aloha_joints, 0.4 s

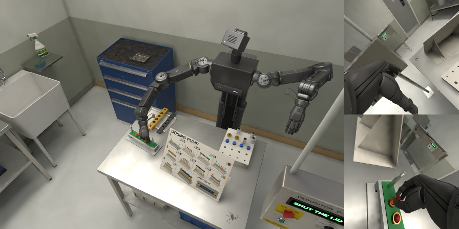R joints 69 52 -80 58 108 -49 -44, 626 -363 984, -1 1 -100, 79 62 0, 7, tips 13 29 104, 20 50 105, 6 49 105, -8 34 49, -18 34 44. L joints 37 117 -17 118 108 -64 20, 392 412 1303, 0 0 -100, -100 0 0, 81, tips 13 10 103, 18 -89 104, 3 -90 105, -11 -90 102, -24 -88 86. Torso joints 837. Base. Camera 1322 306 2197, -58 -38 -72, -50 87 -5
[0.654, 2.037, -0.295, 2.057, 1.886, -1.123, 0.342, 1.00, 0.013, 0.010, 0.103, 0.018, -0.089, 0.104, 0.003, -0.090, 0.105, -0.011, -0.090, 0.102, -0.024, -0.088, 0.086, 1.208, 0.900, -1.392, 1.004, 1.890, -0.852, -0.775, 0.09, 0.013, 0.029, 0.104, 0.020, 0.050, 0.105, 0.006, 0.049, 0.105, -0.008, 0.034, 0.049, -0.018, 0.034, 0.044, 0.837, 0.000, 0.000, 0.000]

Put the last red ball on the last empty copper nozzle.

[0.653, 2.036, -0.294, 2.057, 1.886, -1.123, 0.342, 1.00, 0.013, 0.010, 0.103, 0.018, -0.089, 0.104, 0.003, -0.090, 0.105, -0.011, -0.090, 0.102, -0.024, -0.088, 0.086, 1.197, 0.896, -1.391, 1.000, 1.889, -0.840, -0.772, 0.00, 0.013, 0.034, 0.103, 0.020, 0.047, 0.104, 0.005, 0.046, 0.104, -0.008, 0.035, 0.049, -0.018, 0.034, 0.044, 0.837, 0.000, 0.000, 0.000]
